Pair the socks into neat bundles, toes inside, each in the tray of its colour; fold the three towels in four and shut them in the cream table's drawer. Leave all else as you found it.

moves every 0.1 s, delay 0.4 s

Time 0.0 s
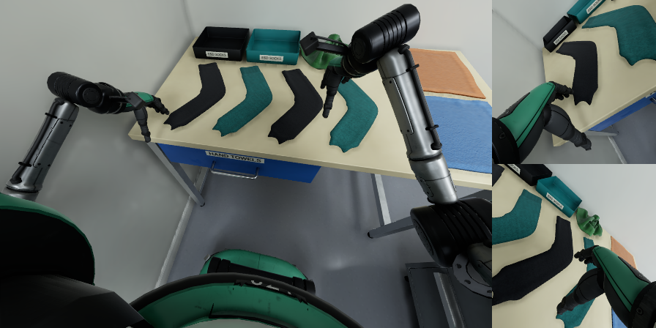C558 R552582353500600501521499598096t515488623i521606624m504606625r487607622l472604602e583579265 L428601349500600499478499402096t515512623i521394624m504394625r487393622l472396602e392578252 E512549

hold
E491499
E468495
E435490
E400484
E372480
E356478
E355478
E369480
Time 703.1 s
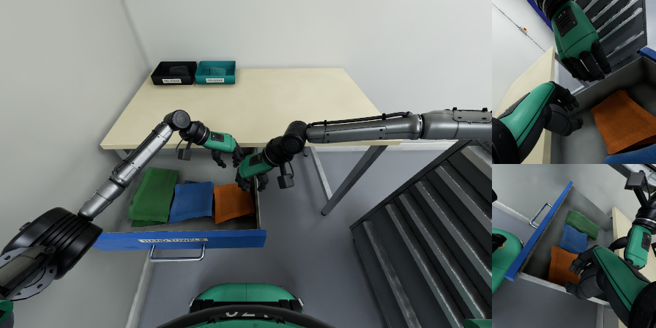C551 R506617323510599499401510513022t515528624i521566625m504566625r488566622l473568609e596533292 L486619347510599501402510486022t515472624i521435626m504435625r487435622l472432609e418584274 E500544

R509496500500504501500t500483500i500516500m500516500r500516500l500515500 L489494497501493497500t500495500i500506500m500505500r500506500l500506500
R514494501500507501500t500482500i500518500m500517500r500517500l500517500 L485492495502490495500t500495500i500507500m500505500r500506500l500506500
R518493501500508501500t500482500i500518500m500518500r500517500l500517498 L481491492503487494500t500495500i500506500m500505500r500506500l500506500
R521492501500510501500t500482500i500518500m500518500r500518500l500515495 L477491489503484492500t500495500i500507500m500505500r500506500l500506500
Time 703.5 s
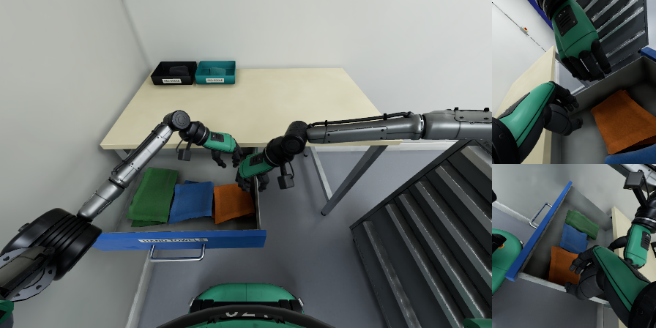C551 R506617323510599499402510514028t515526624i521568625m504569625r488569622l473571609e596533291 L486619347510599502402511485018t515470625i521437626m504437625r487437622l472435610e417584274 E500544

R522491500501511502500t500482499i500517499m500518500r500518500l500512494 L476491487503483492500t500495500i500506500m500506500r500505499l501506500
R522491501501511502500t500486498i500512498m500513500r500511500l500510495 L476492485504483492500t500495500m500506500
R522492501500511501500r500508500l499509496e516493484 L477493483504483492500t500495500
R521493501500511501500 L477495482503482492500t501489496i500506497m501503498
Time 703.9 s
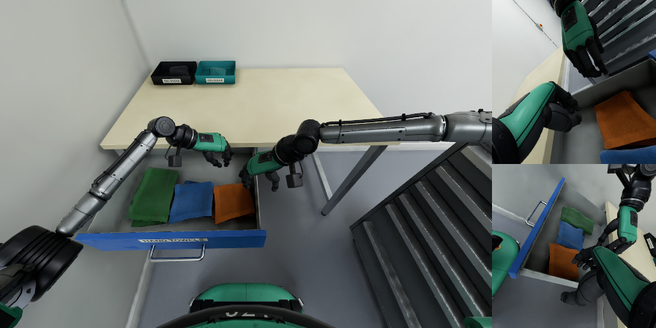C551 R512615323509600498403509523071t515504625i521590626m504590625r487590622l472592608e601532288 L480616345517598507406518471005t515464625i521445626m504443625r487445622l472442610e411586267 E500544

R520492502501511501500t500499500m500501500 L478498480504482492500t500495498i500502499m500501499
R520493501501510501500i500501500 L479500479505483492500
R519492502500510501500 L480501476507483493500t501496499
R518493501500510501500 L480502473508483494500t501494498
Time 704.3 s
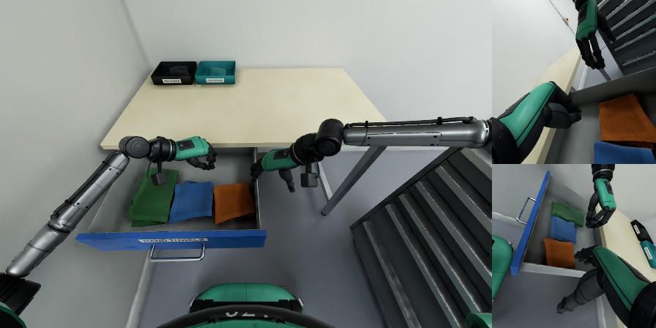C551 R521611324506600498408506538096t515488623i521605624m504606625r487606622l473603603e609530281 L471613339525595517418530451000t515460625i521449626m504449626r487449621l473447610e401587250 E500544

R518493502501510501500 L480504469508484495500t501495498
R517494501501509501500 L481506466508484495500
R517493502501509501500 L482507463508483495500
R517494502501509501500 L482509461508483495500
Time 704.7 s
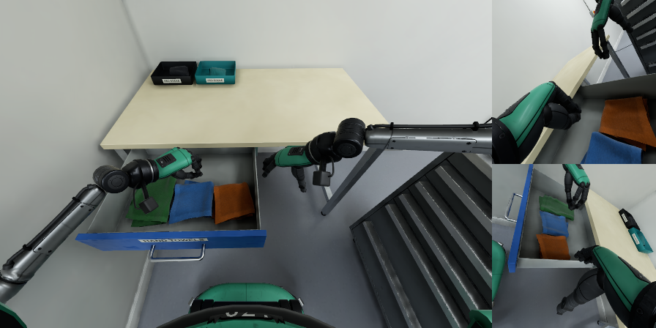C551 R529608325503600498414504551096t515488623i521606624m504606625r487607622l472604602e615529274 L463612331529590531436543436000t514460625i521451625m504450625r487449621l473447610e395586230 E500544

R517494503501510501500 L484509459509483496500
R516494503501510501500 L487510459509484496500
R516494503501510501500 L490510459508484496500i500499500
R516495502501510501500 L493510459507485496500
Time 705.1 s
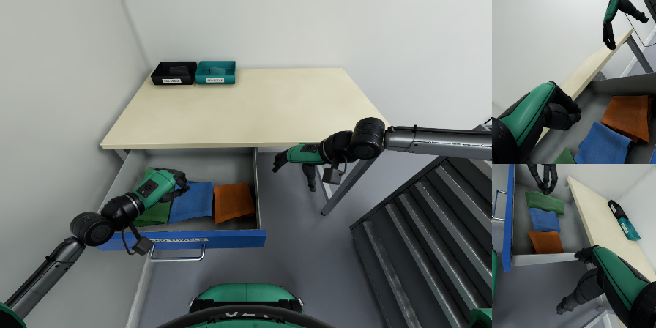C551 R536606325502600499422502562096t515488623i521606624m504606625r487607622l472604602e620530267 L456613318527584548456555429000t514460624i521451625m504450625r487449621l473447610e399583204 E500544

R517496503501510501500 L496511458506486497500
R518496503501510501500 L498512456504488498500
R516496503501510501500 L499512461502491499500i501499500
R511497502501507500500 L502508472502495499500e492482497
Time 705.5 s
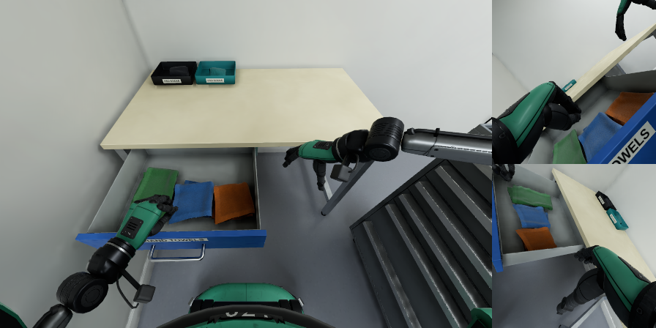C551 R542603327500600500431500572096t515488623i521606624m504606625r487607622l472604602e623531261 L450616302520575563476566429000t514460624i521451625m504450625r487449621l473447610e408573181 E500544

R507498502501505500500 L502506482503497499500t500496498e456485522
R506499502501504500500 L500507485501497500500e443487536
R505498502501504500500 L497509484500496501500e458491531
R506498502501505501500 L498510483500495500500e483497514
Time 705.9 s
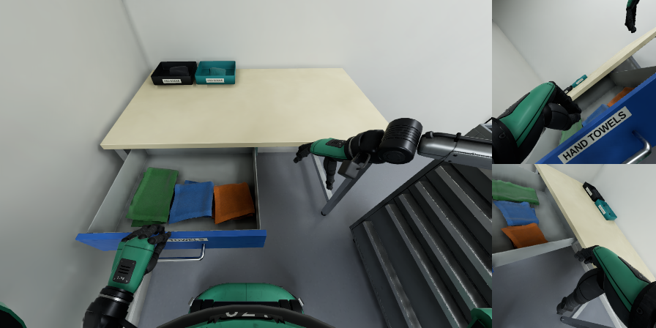C551 R549602328498600502442497581096t515488623i521606624m504606625r487607622l472604602e625532254 L449620287511571569488570429000t514460624i521451625m504450625r487449621l473447610e414561170 E500544

R509497502501507501500 L501514478501494500500t501496499e501503500
R511497502502509501500 L502521475501493500500
R509496503502509501500 L502531475500494500500e512515496
R507496503501508501500 L502537480499496499500e511520501
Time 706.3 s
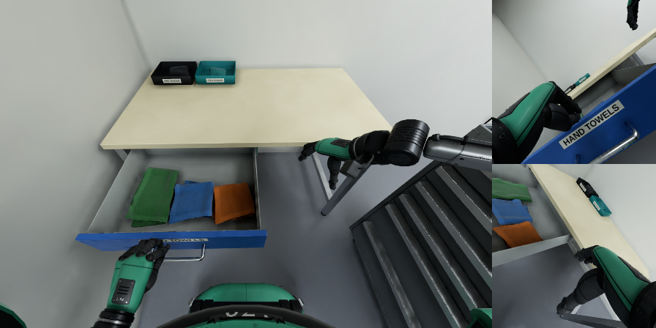C551 R551601329498600503446496584096t515488623i521606624m504606625r487607622l472605602e627532252 L449623280508570571492571430000t514460624i522451625m504450625r487449621l473447610e398556179 E500544

R506497503501507500500 L501542487499497500500e513525503
R506498503501507500500 L501542494499498500500
R506499503501507500500 L501539499
R506499503501506500500 L501533502
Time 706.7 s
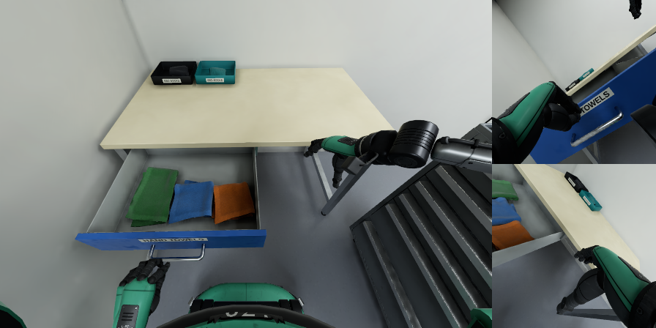C551 R555600330497600506457493590096t515488623i521606624m504606625r487607622l472605602e627533249 L449633270502570571498572430000t514460624i522451625m504450625r487449621l473447610e399559179 E500544

R505500503501504500500 L500525504
R504500502501503500500 L500517504
L500509503
hold
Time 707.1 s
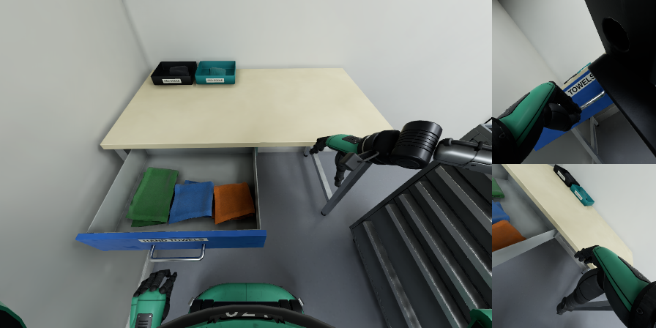C551 R557599331497600507466492594096t515488623i521606624m504606625r487607622l472605602e627533248 L449649268500570571500571430000t514460624i522451625m504450625r487449621l473447610e405569181 E500544

hold
hold
L499500505
L498500511
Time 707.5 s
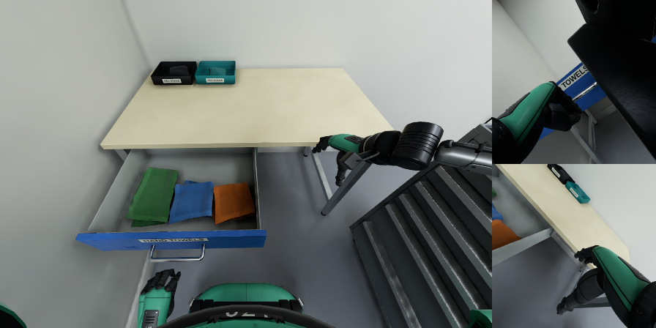C551 R559599332497600508469491595096t515488623i521606624m504606625r487607622l472605602e628533247 L449655269500570571500571430000t514460624i522452625m504450625r487449621l473447610e408575183 E500544

L497499515
L496499513
L497499508
hold
L500500502
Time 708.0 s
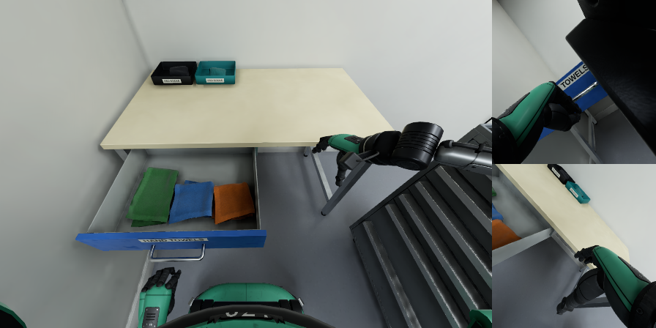C551 R559599332498600508469491595096t515488623i521606624m504606625r487607622l472605602e628533247 L448655271500571571500571429000t514460624i522452625m504450625r487449621l473447610e408576183 E500544

hold
Lm500498501
L500500503
L500500506
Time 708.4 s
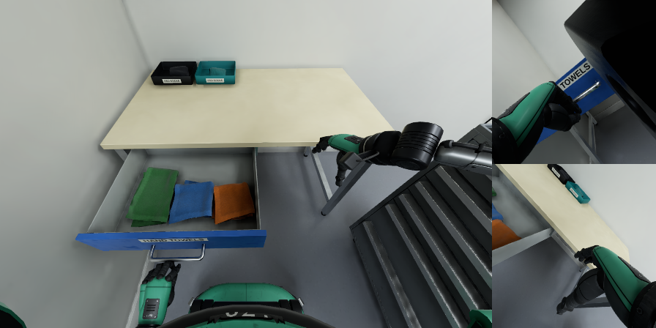C551 R559599332498600508469491595096t515488623i521606624m504606625r487607622l472605602e628533248 L447655275500571571500571429000t514461624i522452625m504452624r487449621l473447610e408576184 E500544

L500500511
L500500517
L500500524r500499501
L499500531i500498500
L500501534i500498500
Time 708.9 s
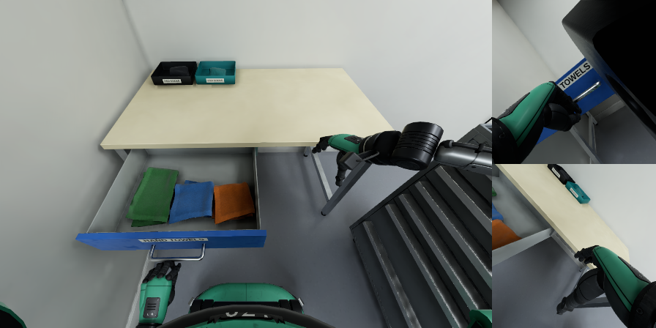C551 R559599332498600509469491595096t515488623i521606624m504606625r487607622l472605602e628533248 L448655275500571571500571429000t514461624i522452625m504454623r487449621l473447610e408577185 E500544

L500501534i500498500
L500500533e502512513
L500500532e501512513
L500500532e502512514
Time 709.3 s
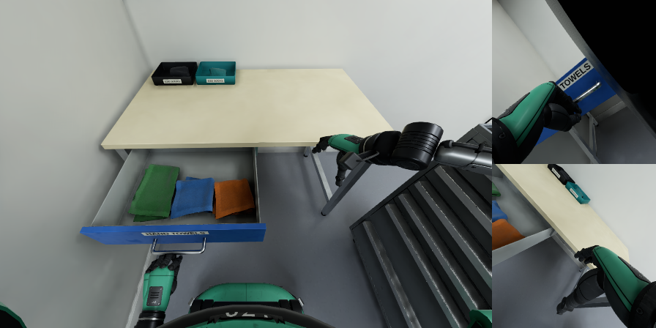C550 R559599332498600509469491595096t515488623i521606624m504606625r487607622l472605602e628533248 L447655282499570571500571430000t515462624i522452625m505457621r488452620l473447610e409579186 E500544

L500500533e504513513
L500500533e505512514
L500500533499500500500e505513514
L501500532e505512515
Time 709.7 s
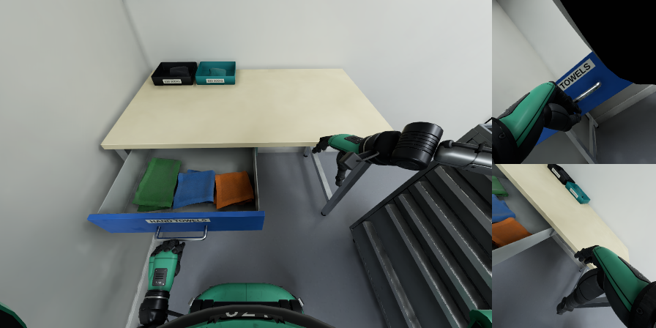C550 R559599332498600509469491595096t515488623i521606624m504606625r487607622l472605602e628533248 L447655292499570571500571430000t515462624i521452625m505457621r488453620l473447610e410583190 E500544

L501500532t500495498m499492504e506513515
L501500532
L501500533
L501499533
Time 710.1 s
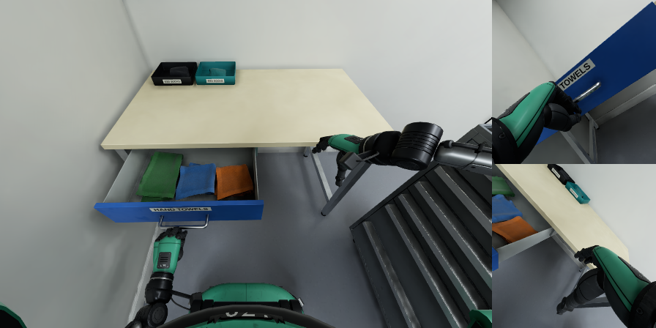C550 R559599332498600509469491595096t515488623i521606624m504606625r487607622l472605602e628533248 L447655302499570571501571430000t515462624i521452625m505457621r488453620l473447610e412587194 E500544

L501499533
L501499532
L501499532
L501500532
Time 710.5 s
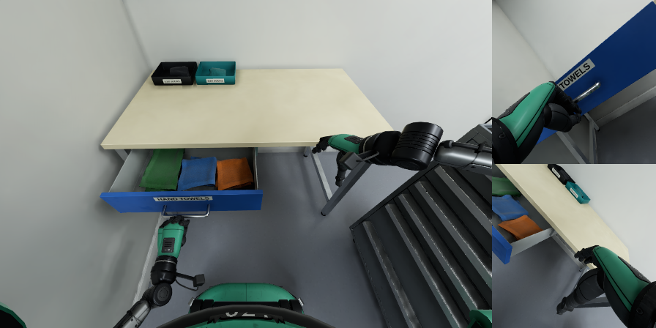C550 R559599332498600509469491595096t515488623i521606624m504606625r487607622l472605602e628533248 L447655312499570571501571430000t515462624i521452625m504457621r488453620l473447610e415592199 E500544

L502499532
L502499532
L502499532
L502499532
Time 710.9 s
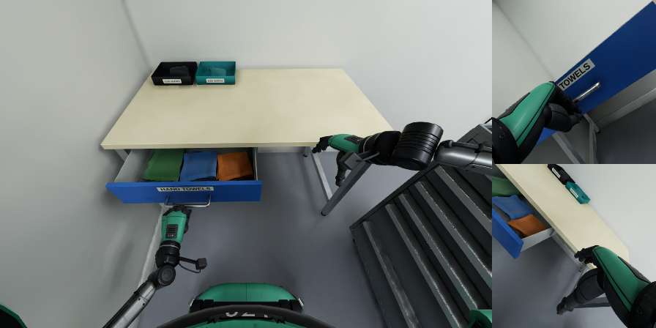C550 R559599332498600509469491595096t515488623i521606624m504606625r487607622l472605602e628533248 L447655322499570571501571430000t515462624i521452625m504458621r488453620l473447610e418596204 E500544

L502499532499502500500m499491504
L502499532t501495498
L502499532
L503499532
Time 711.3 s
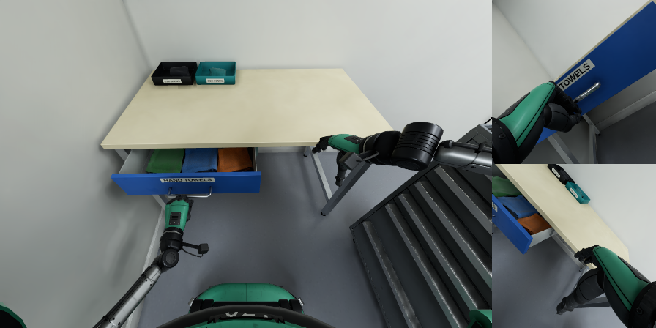C550 R559599332498600509469491595096t515488623i521606624m504606625r487607622l472605602e628533248 L447655331499570571501571430000t515462624i521452625m504458621r488453620l473447610e421599211 E500544

L503499532e504505526
L503499532e504504527
L502499532t500495499e504503527
L502498531
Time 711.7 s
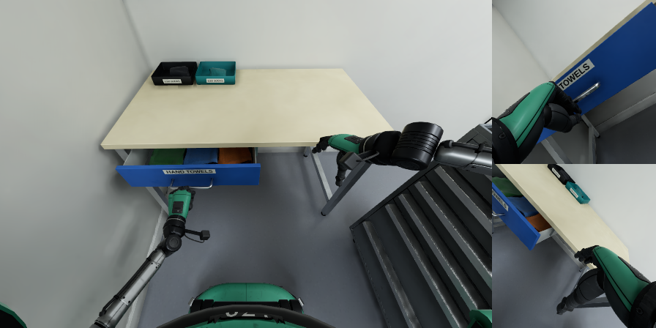C550 R559599332498600509469491595096t515488623i521606624m504606625r487607622l472605602e628533248 L447656341499570571501571430000t515462624i521452625m504458621r488453620l473447610e423602218 E500544

L503498528
L503498524
L503498520
L503498515i500499500
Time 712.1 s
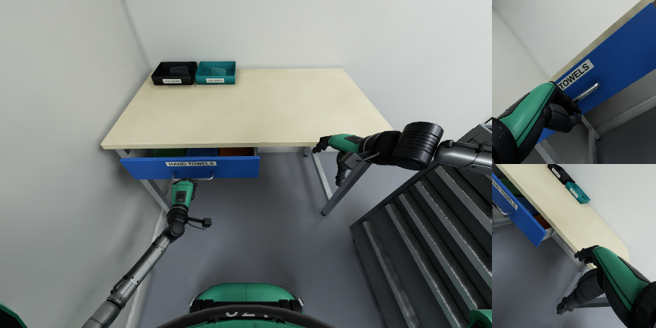C550 R559599332498600509469491595096t515488623i521606624m504606625r487607622l472605602e628533248 L447656351499570571501571430000t515463624i521452625m504458621r488453620l473447610e424603227 E500544

hold
hold
Li500498500
hold
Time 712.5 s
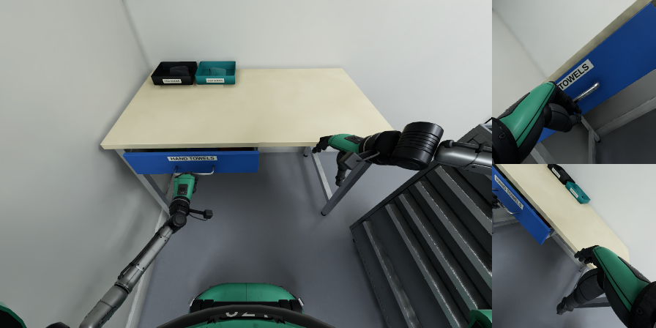C550 R559599332498600509469491595096t515488623i521606624m504606625r487607622l472605602e628533248 L447656357499571571501571429000t515462624i521452625m504458621r488453620l473447610e426604233 E500544

L502498507
L502498510
L502498513
L503498515t500495498
L503498516
L503498515
L503498515
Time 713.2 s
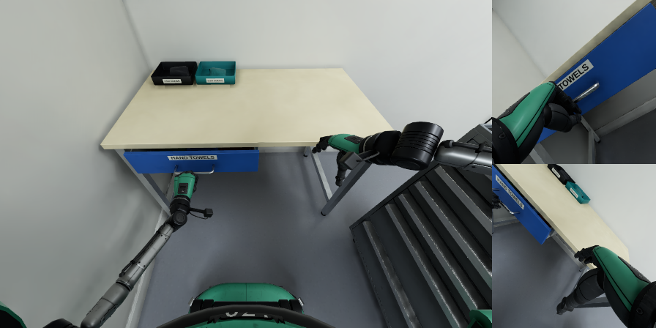C550 R559599332498600509469491595096t515488623i521606624m504606625r487607622l472605602e628533248 L447656358499571571501571429000t515463624i521453625m504458621r488453620l473447610e426604234 E500544

L503498515
L503498514
L503498512
hold
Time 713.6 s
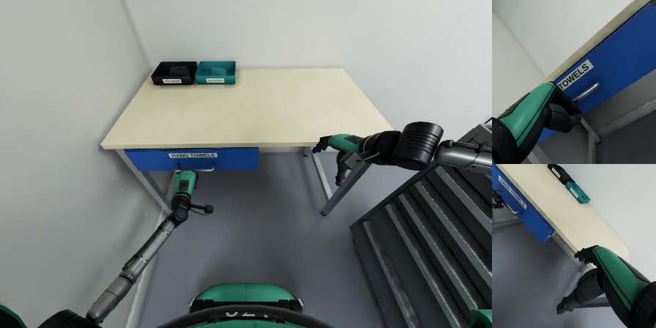C550 R559599332498600509469491595096t515488623i521606624m504606625r487607622l472605602e628533248 L447656361499570571501571430000t515463624i521453625m504458621r488453620l473447610e427604237 E500544

hold
hold
L503498508
L503498509
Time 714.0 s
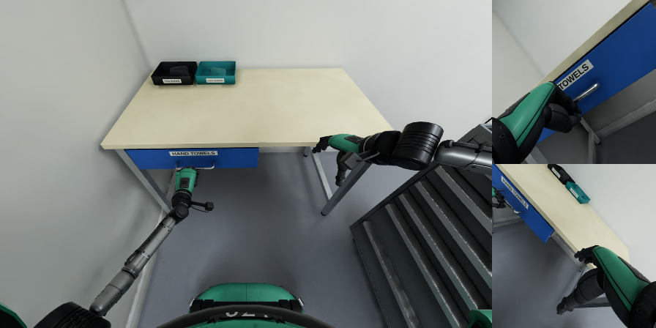C550 R559599332498600509469491595096t515488623i521606624m504606625r487607622l472605602e628533248 L447656364499570571501571430000t515463624i521453625m504458621r488453620l473447610e427603240 E500544

L503498510
L503498510
hold
Li501497500
hold
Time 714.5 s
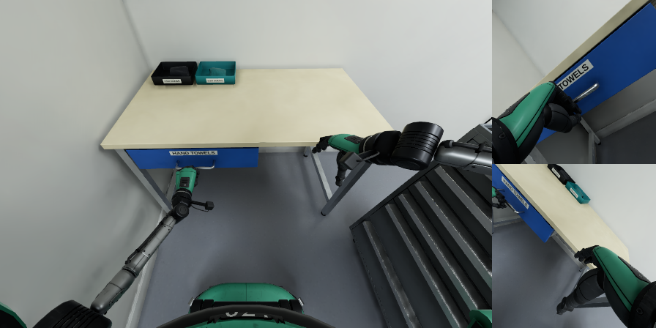C550 R559599332498600509469491595096t515488623i521606624m504606625r487607622l472605602e628533248 L447656364499570571501571430000t515463624i521453625m504458621r488453620l473447610e428603240 E500544

Lt500496498
hold
L503498508m498490504
L503498509
L503498510
L502498510
L502498509i500498500
L502498508
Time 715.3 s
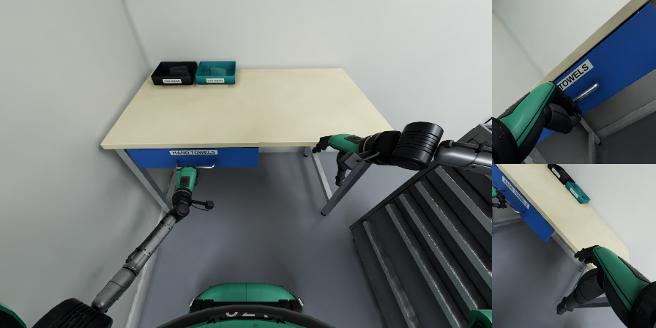C550 R559599332498600509469491595096t515488623i521606624m504606625r487607622l472605602e628533248 L447656365499570571501571430000t515463623i521453625m504458620r488453620l473447610e428603241 E500544

hold
Lt500495499
hold
hold
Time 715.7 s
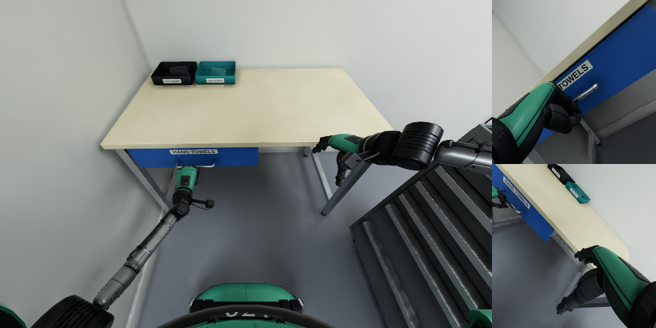C550 R559599332498600509469491595096t515488623i521606624m504606625r487607622l472605602e628533248 L447656366499570571501571430000t515463623i521453625m504458620r488453620l473447610e428603242 E500544

L502498508
L502498510
L502498511
L502498511
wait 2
L502498501
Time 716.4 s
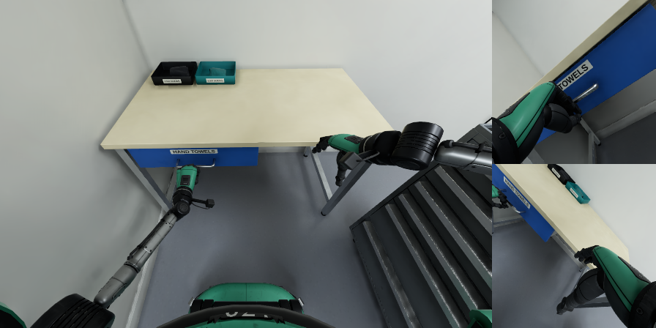C550 R559599332498600509469491595096t515488623i521606624m504606625r487607622l472605602e628533248 L447656367499570571501571430000t515463623i521453625m504458620r488454620l473447610e428603243 E500544

L501498491
L500497483t500496499m499491505
L499498477
L499499474
L498499475m500501500e492498478
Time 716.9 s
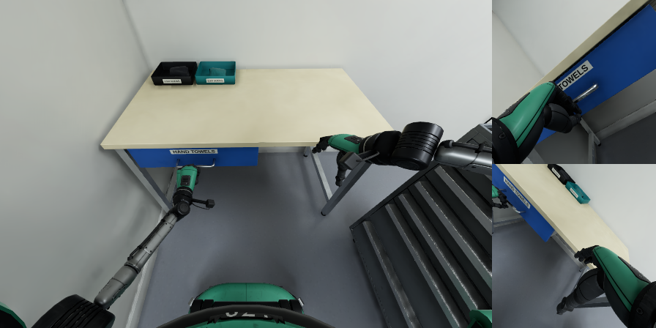C551 R559599332498600509469491595096t515488623i521606624m504606625r487607622l472605602e628533248 L447655366499570571501571430000t515463623i521453625m504456621r488451621l473447610e428603242 E500544

L499499484e493498486
hold
Lm501501500
hold
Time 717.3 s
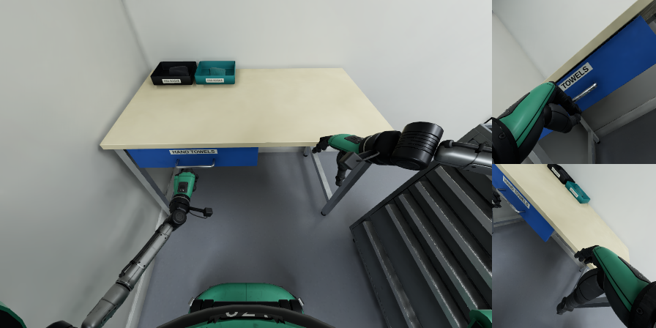C551 R559599332498600508469491595096t515488623i521606624m504606625r487607622l472605602e628533248 L447655357500571571500571429000t514462623i521453625m503448625r487450621l473447610e427604233 E500544

hold
Le505502498
Le515504495
Le522505493
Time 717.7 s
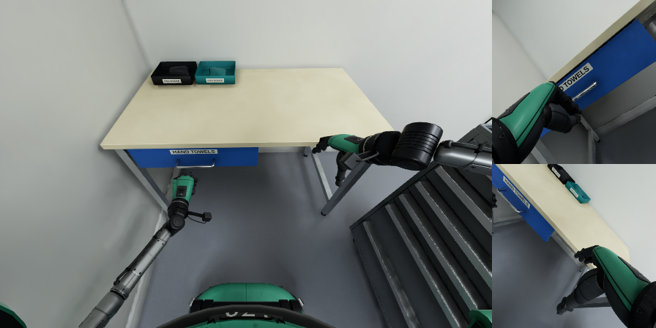C551 R559600332498600508469491595096t515488623i521606624m504606625r487607622l472605602e628533247 L447655354500571571500571429000t514462623i521453625m504450625r487450621l473447610e425603229 E500544

L500501499e522505493
L500501499e520504495
Le518503496
Le516502497
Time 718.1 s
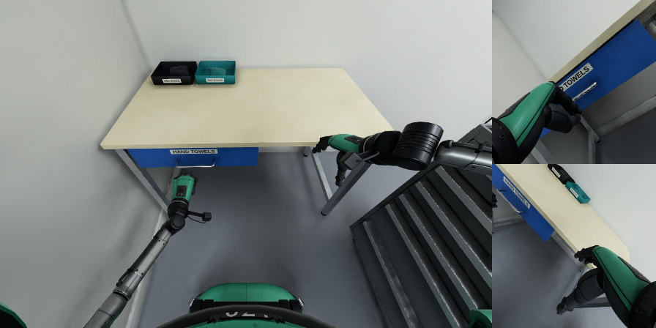C551 R559599332498600508469491595096t515488623i521606624m504606625r487607622l472605602e628533247 L447654354500571571500571429000t514462623i521453625m504450625r487450621l473447610e427604229 E500544

Le514502498
Le513501498
Le513501499
hold
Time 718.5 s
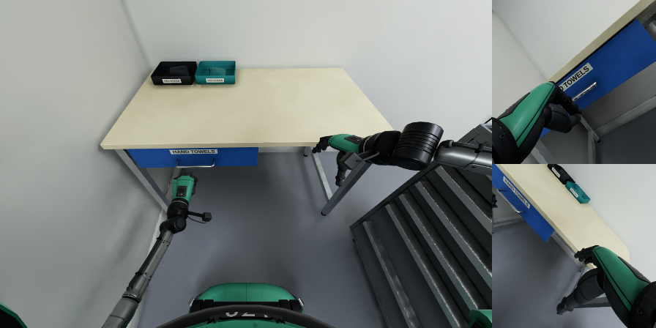C551 R559599332498600508469491595096t515488623i521606624m504606625r487607622l472605602e628533247 L447654354500571571500571429000t514462623i521453625m504450625r487450621l473447610e435606226 E500544

L500499498499500500500t501502500i501492502m500495501r499495502l498496501e509500497
L499497495t500523503i502472505m499479504r499478505l494479502
L497494491498500500500t501542502i504451502m500458503r498454503l497463499
L495491488497500500500t501547498i501453499m500451499r500453499l501457493
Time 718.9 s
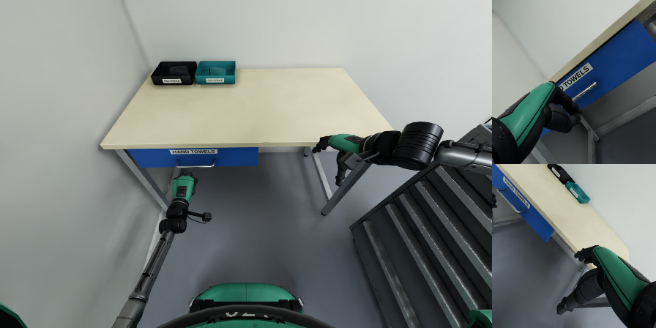C551 R559599332498600508469491595096t515488623i521606624m504606625r487607622l472605602e628533247 L447654354500571571500571429000t514462623i521453625m504450625r487450621l473447610e441606226 E500544

L493489485495500500500t501534495i498471496r502468496l503472493
L493487482495500500500t500516496i497482495m500482496r502484496l502487495
L492485481495500500500l502493496
L492483482495500500500t500501500r500497499l501495497
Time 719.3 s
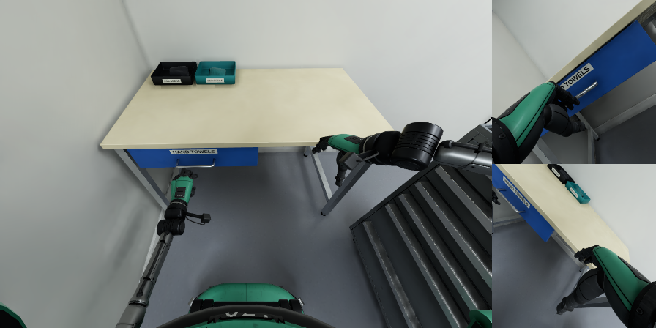C551 R559600332498600508469491595096t515488623i521606624m504606625r487607622l472605602e628533247 L446653351500572569500569428056t515491627i524419629m503421629r486418627l468420611e443606223 E500544

L492482484494500500500t500499500m500499500
L492482485494500500500
L492482487494500500500
L492482488494501500500t500499501e487496489
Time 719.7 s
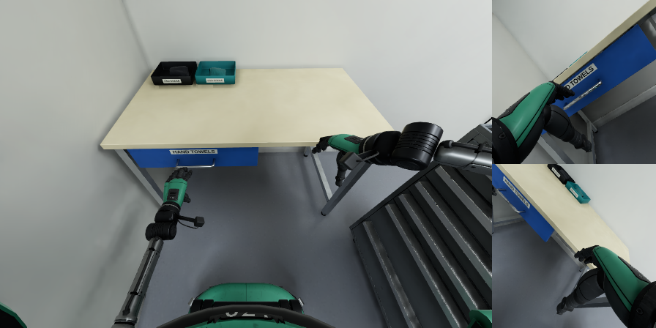C551 R559599332498600508469491595096t515488623i521606624m504606625r487607622l472605602e628533247 L443648344500577564500564423096t515514622i521399626m504394625r488394622l472398604e442605215 E500544

L492481490493502500500t500498501
L491480490492503501500
L491478490492503501500e477494495
L492478490492502501500e476493496
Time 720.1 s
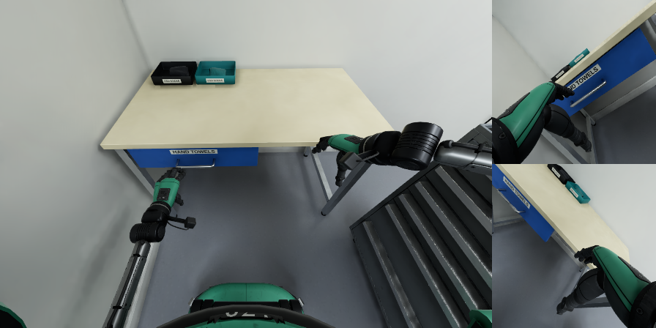C551 R559599332498600508469491595096t515488623i521606624m504606625r487607622l472605602e628533247 L441641338500582557500557418096t515514622i521398625m504394625r488393622l472397603e440603208 E500544

L493478491493502500500e477493499
L492477492493502500500e478494501
L492477492492503500500e479495503
L492476493492503500500e479495506
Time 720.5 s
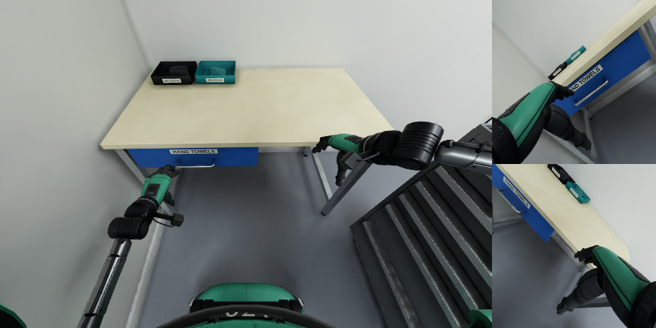C551 R559599332498600508469491595096t515488623i521606624m504606625r487607622l472605602e628533247 L438633333501588548496548412096t515512623i521398625m504394625r488393622l472397603e432601205 E500544

L492475494492503501500
L492474495493503501500
L493475496493502500500
L494477497493502500500
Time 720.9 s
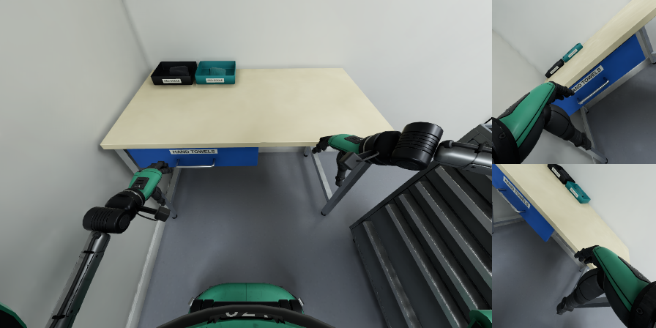C551 R559599332498600508469491595096t515488623i521606624m504606625r487607622l472605602e628533247 L435624330503592539492539408096t515512623i521398625m504394625r488393622l472397603e423599206 E500544

L495481498494502500500
L497485499496502500500
L498491499
hold
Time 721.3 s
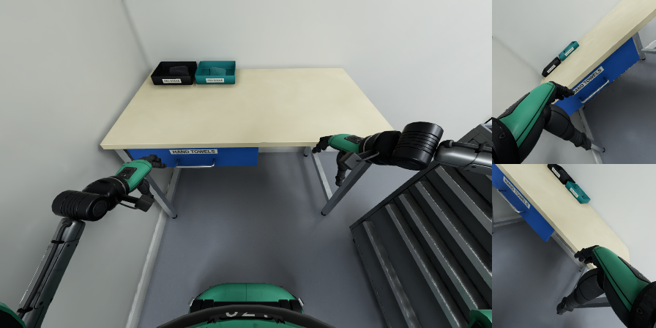C551 R559599332498600508469491595096t515488623i521606624m504606625r487607622l472605602e628533247 L432615327503596529489529405096t515512623i521398625m504394625r488393622l472397603e415596209 E500544

L500499500
hold
hold
hold
